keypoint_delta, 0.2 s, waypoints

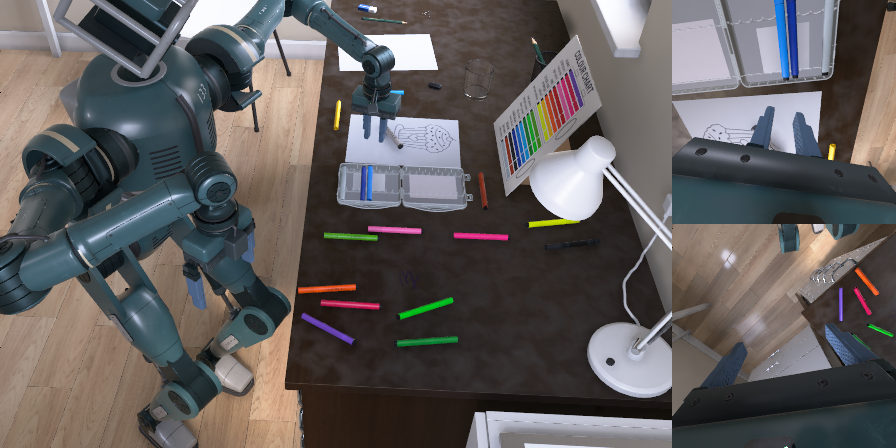R -174 873 775, -1 100 0, 55 1 83, 110. L 103 1100 1453, 0 100 -1, -93 1 38, 27. Base. Camera 1937, 0 70 72, 100 -1 0

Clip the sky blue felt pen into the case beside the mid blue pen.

R500500500 L508496558503500511493501492
